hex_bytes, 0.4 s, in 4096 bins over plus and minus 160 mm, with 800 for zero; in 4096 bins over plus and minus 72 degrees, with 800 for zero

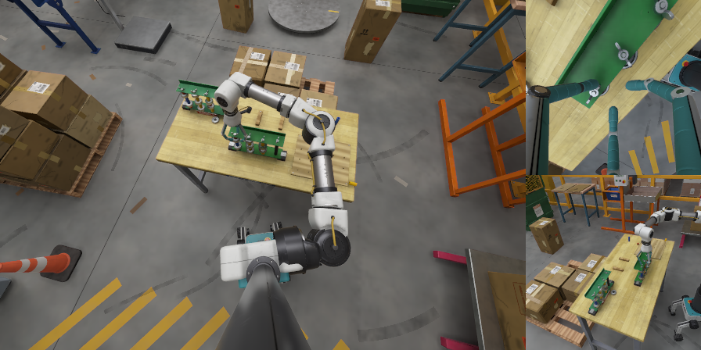R -135 846 534, 0 100 0, -9 0 -100, 47, tips 0 -33 200, 25 14 199, -24 14 199. Base. Camera 1041, 0 93 36, 100 0 0

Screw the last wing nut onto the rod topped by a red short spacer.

7676F37A2800800800C1F8008167FE800800800800800800800800800
